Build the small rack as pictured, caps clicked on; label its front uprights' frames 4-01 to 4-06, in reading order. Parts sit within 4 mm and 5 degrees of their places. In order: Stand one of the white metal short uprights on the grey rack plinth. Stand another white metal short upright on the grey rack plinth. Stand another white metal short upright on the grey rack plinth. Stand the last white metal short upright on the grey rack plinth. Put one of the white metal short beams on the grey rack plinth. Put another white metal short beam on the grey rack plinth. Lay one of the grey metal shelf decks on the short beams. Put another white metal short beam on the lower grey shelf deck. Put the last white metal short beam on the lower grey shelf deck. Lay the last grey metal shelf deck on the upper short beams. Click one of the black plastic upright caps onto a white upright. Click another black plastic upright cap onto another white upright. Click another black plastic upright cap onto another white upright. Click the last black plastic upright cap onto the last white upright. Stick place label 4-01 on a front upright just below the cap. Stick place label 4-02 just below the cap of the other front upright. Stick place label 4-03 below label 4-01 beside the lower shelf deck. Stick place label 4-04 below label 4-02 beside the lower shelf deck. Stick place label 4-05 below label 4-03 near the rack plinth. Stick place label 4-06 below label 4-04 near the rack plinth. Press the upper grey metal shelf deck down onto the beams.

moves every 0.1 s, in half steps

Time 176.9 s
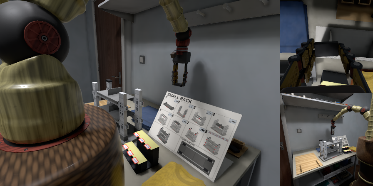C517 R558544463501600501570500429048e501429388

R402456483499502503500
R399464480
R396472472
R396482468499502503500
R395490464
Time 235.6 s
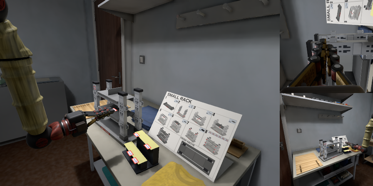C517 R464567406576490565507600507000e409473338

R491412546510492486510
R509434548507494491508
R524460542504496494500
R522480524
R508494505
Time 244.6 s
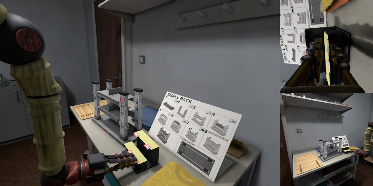C517 R492614375585521549482598489015e430495334

hold
hold
hold
hold
hold
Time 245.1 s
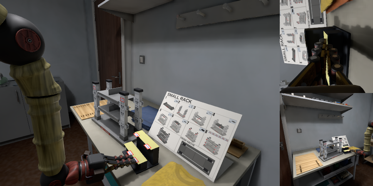C517 R491614375585521549482598489000e430495334

hold
R493488494
R481472488
R462458495501498497500
R442452515504498494500
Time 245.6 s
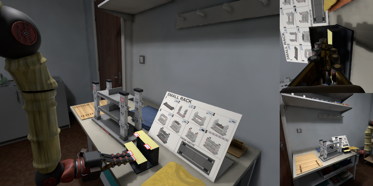C517 R487609374584521550482598489000e427490334

R428454537507496491500
R424458560508494488500
R425466573507492489500e431504521
R427470578507492491500
R429472578508494493500
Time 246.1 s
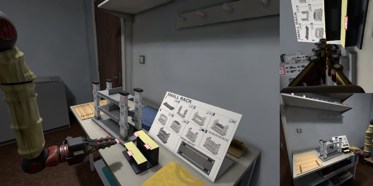C517 R467600390583510555491599495000e408489340

R429472580506494493500
R429476580504494494500
R430476581504494494500
R432476583504496494500
R432476583504496494500
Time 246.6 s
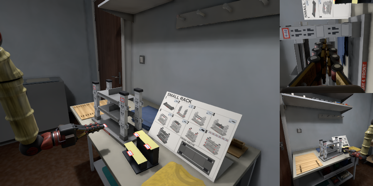C517 R448594413581502559498600499000e393491345

R433476584505494496500
R433478584505494496500
R433478584504494494500
R433478584504494494500
R435476584504494494500
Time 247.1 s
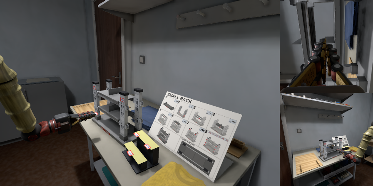C517 R429589437579495562503600504000e382497350

R438476585504494494500
R438476587504492494500
R439476589504492494500
R445476587506492493500
R453478586506492493500
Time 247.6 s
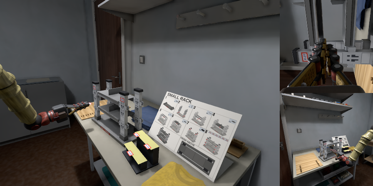C517 R413583462575488565509599508000e374508354

R473482578504494494510
R501486566500496496508
R516492543499496498500
R513494517e512538498
Re506528493
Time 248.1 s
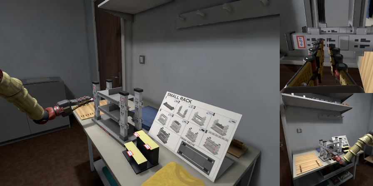C517 R411582478573485566512599510014e376519356

hold
hold
hold
hold
hold
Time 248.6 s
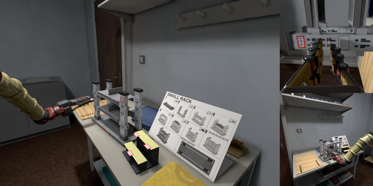C517 R411582478573485567511599510014e376519356

hold
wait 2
R500494496
R500492496
hold
hold
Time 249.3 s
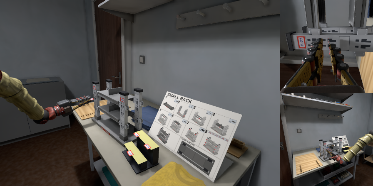C517 R411581478573485567511599510014e376518356

hold
hold
hold
hold
hold
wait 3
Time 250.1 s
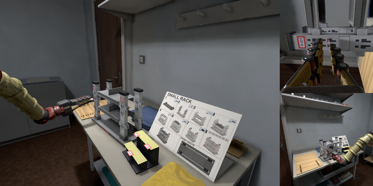C517 R411581477573485567511599510014e376518356

hold
hold
hold
hold
hold
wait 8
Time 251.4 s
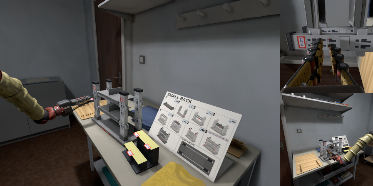C517 R411581477573485567511599510014e376518356

R508498504
R516502509
R516510509
R510518503
R504518500499500503500
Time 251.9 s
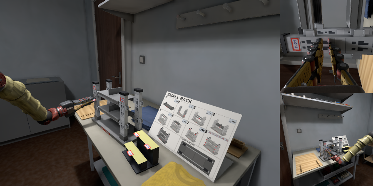C517 R414584480573485567511599510014e378524356

R504516500496500506500
R505510502491500510500
R506510500485500516500
R506506500484500519500
R506502500484500519500
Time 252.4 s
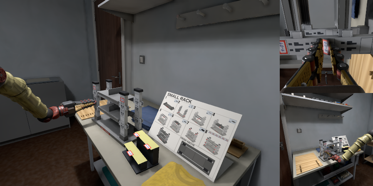C517 R415589481574499567501600500014e378518358

R507502502488500513500
R508498505494500507500
R510498505
R508496505
R507494502
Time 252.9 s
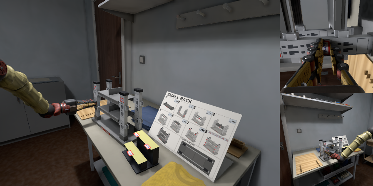C517 R417590483574508567494600494015e379514359

hold
hold
R504494500
hold
hold
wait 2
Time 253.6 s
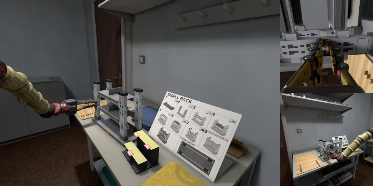C517 R417590483574508567495600494014e379514359

R504496500501500502504
R504498500
hold
R504498500500500500508
R504500500
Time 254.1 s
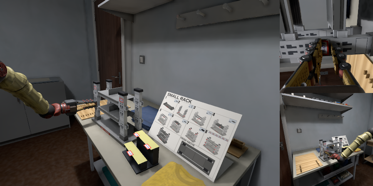C517 R417591483573508567494600495022e379515359

hold
R504494500
hold
hold
R491494486
R477492468498500501497
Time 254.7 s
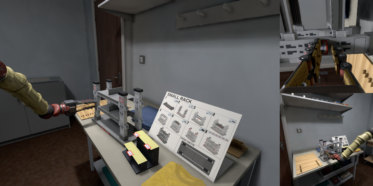C517 R416591482573508567494600495022e379514358

R478490440499502503500
R490490416498504505500
R517492402496506506500
R542494399495508508500
R559498401495510508500
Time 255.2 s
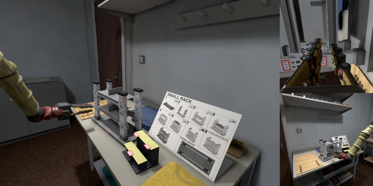C517 R419591459575515564488599491019e378496355

R565500405494510507500
R568502409495508504500
R567500411497506503500
R571500410498506505500
R572498412498506505500e543478471
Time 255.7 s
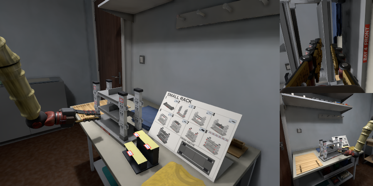C517 R438592435577522560482598488019e387482350

R572500413497506503500
R574500413497506503500
R575500415497506503500
R573500415497506503500
R573502415497506503500
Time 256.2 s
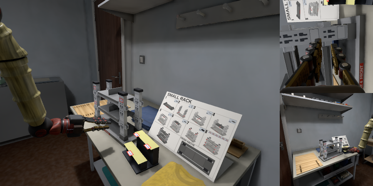C517 R458593413579526556478596486019e400475342

R574502417497506503500
R576502416495506504500
R576502416496506506500
R576500418496506506500
R576502418496506506500
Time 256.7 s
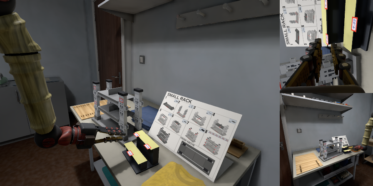C517 R479594391579533551472595483019e417470335

R576504423496506506500
R576506429496508506500
R573510454497506503500
R563512481499504503500
R537508495498502501500
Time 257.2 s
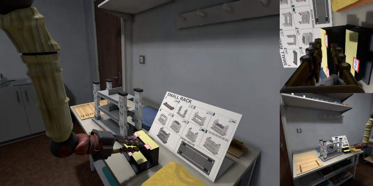C517 R498598379580537547467593482019e433469328

R512500498
hold
hold
R508500504505500492500
R518506508510500486500
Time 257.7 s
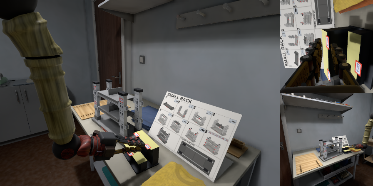C517 R500598380582533547472594483020e434471328

R521510509510500486500
R521506509508500486500
R517504506506500487500
R513502506505500492500
R508500504504500494500
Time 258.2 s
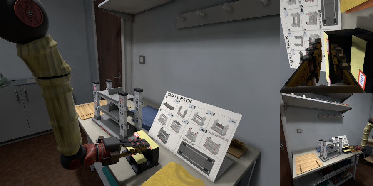C517 R505601383585522549481598489019e437483330

hold
hold
R499496496500500500481
hold
hold
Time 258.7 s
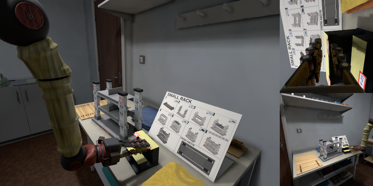C517 R505601382585521549482598489019e437484330

R499496498
hold
hold
hold
hold
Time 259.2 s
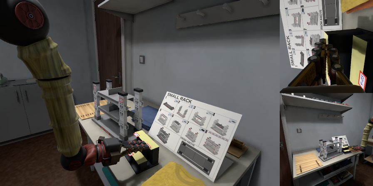C517 R505601383585521549482598489000e437484330

hold
hold
R499494496
R488482492
R474468488
R452460497503498497500e465476498
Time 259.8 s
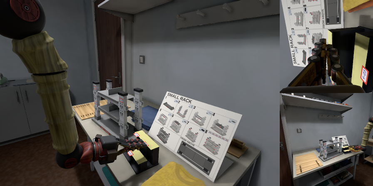C517 R501597382585521549482598489000e435481330

R433458508506494493500
R417464529510492488500
R413474543513488482500
R416484548516486479500
R421486551517482477500
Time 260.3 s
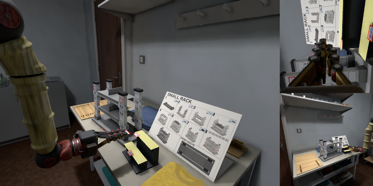C517 R479590391581503559497600499000e420483334

R428478559516484479500
R436466569513486482500
R449460574512488485500
R463462573508490488510
R490472566506494493508
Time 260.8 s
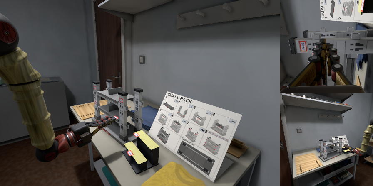C517 R465582411574486566511599510000e411490339

R511482553503496497500
R515492529
hold
hold
hold
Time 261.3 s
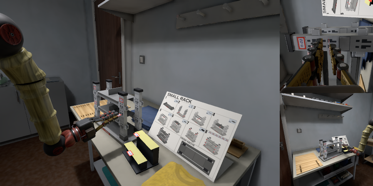C517 R467581417573485567511599510014e412491341

hold
hold
hold
R501496497
hold
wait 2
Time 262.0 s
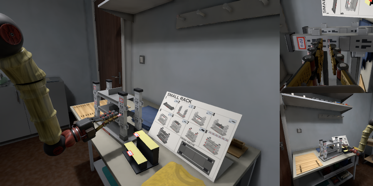C517 R467581417573485567511599510014e412491341

hold
R499498498
hold
hold
hold
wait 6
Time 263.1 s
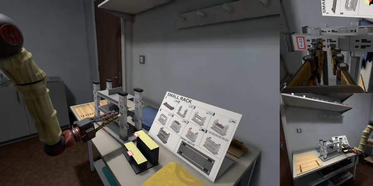C517 R467581417573485567511599510014e412491341

hold
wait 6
R506502504501500497500
R512508508
R514514508502500499500
R508516505
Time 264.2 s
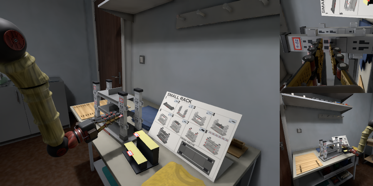C517 R469584419573483567512599511014e413495342

R505518502497500503500
R504516500492500507500
R505512502488500513500
R507510502484500519500
R507508502484500519500
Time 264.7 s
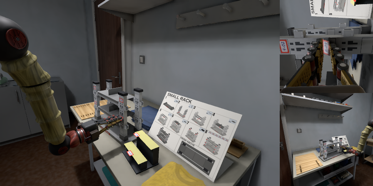C517 R471589420573496568503600503014e414492342

R505504502485500516500
R506502504491500510500
R509496507496500506500
R509498507
R509496507
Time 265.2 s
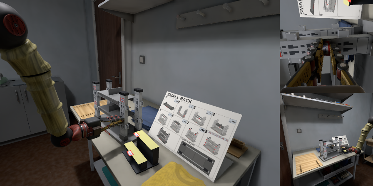C517 R473590422573507568495600495014e415486342

R505498502
hold
hold
R504496500
R504498500500500500504
R504500500
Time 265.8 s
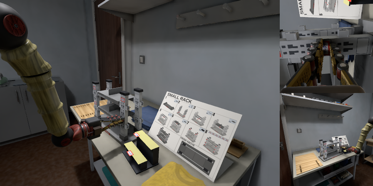C517 R473590423573507568495600495014e416486342

hold
hold
R504500500500500500507
R504502500
R502504499
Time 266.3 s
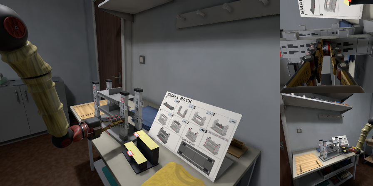C517 R473590423573506568496600496015e416487342

hold
hold
R504496500
hold
hold
R491496488
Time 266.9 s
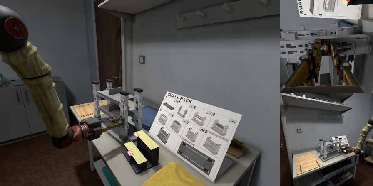C517 R473591422573506568496600496022e416488342

R477494472499500503497
R464492449499502503500e475488484
R462490431499504503500
R470490413496506506500
R481492403493510509500
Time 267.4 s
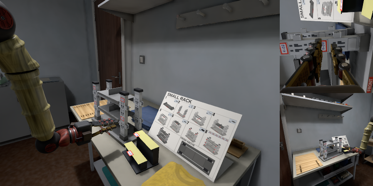C517 R465590408575511566492599493019e410481338

R491498401490512514500
R495510406487516518500
R509532422485518518500
R525554440485518518500
R542568452488516515500
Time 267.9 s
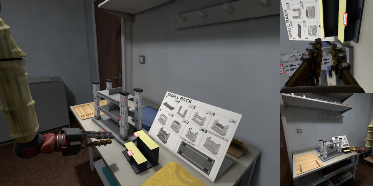C517 R466597386579530553475596484019e410473335

R551566464492512512500
R552556479495506508500
R547538495498504505500
R528518500
hold
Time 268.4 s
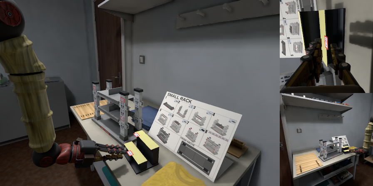C517 R479611382581537546468593482019e419482336

R497496497
hold
R502496499
R512500504504500494500
R518504508508500486500
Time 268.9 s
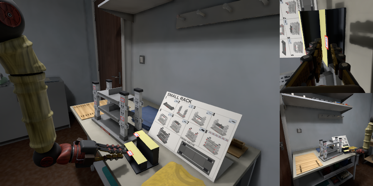C517 R480611383581535547470594483019e420483336

R520508508509500484500
R518504508510500486500
R517504506507500489500
R515504505505500490500
R510500503
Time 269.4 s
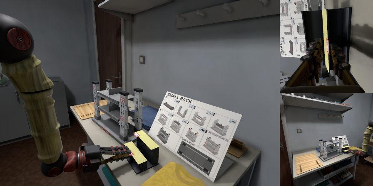C517 R485614386585522548481598489019e422495337

hold
hold
R499498496500498500481
hold
hold
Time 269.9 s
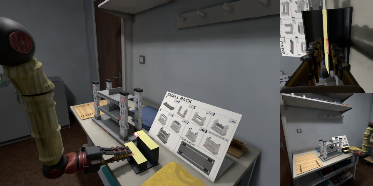C517 R485614386584521549482598489019e422496337

R499496498
hold
hold
hold
hold
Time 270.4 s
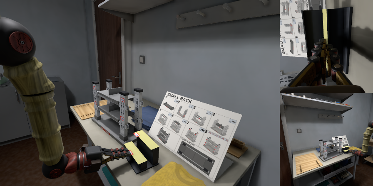C517 R485614386584521549482598489000e422496337

hold
hold
R499494496
R488480490
R472466489502500499500
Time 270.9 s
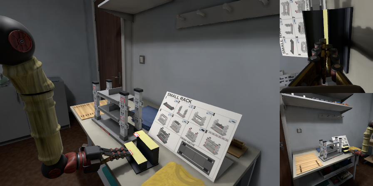C517 R484613385584521549482598489000e422494336

R450458504503498497500
R432460523502496495500
R422470548504494494500
R422478567506492493500
R423484575504492494500
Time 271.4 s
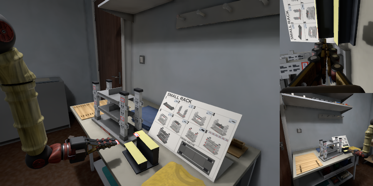C517 R466604395583516554486599491000e407490340

R427484578505492496500
R429484578505494496500
R429484578503494497500
R429484580503494497500
R430486581503494497500
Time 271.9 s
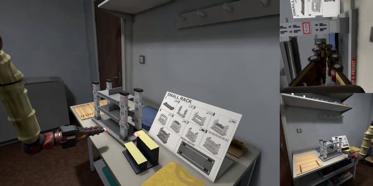C517 R447601417581511558491599494000e392493346

R432488583501494497500
R432486583501494497500
R432486583503494497500
R432488583503494497500
R435490584503494497500
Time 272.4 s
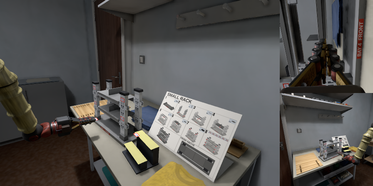C517 R428599440578507562495600496000e381500350

R438490585503494497500
R438492585503492497500
R440492586503492497500
R448492585503492497500
R460494581503492497510
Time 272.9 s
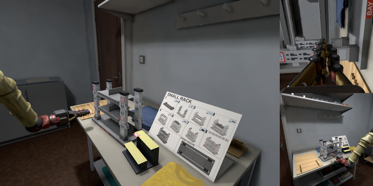C517 R412598465576502565498600499000e374514354

R488496571501492497507
R510494556502494499500
R516492530e515552499
R508494505e507534495
Re506522498
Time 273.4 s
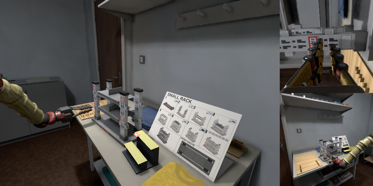C517 R411598478574500567499600500013e375525355

hold
hold
hold
hold
hold
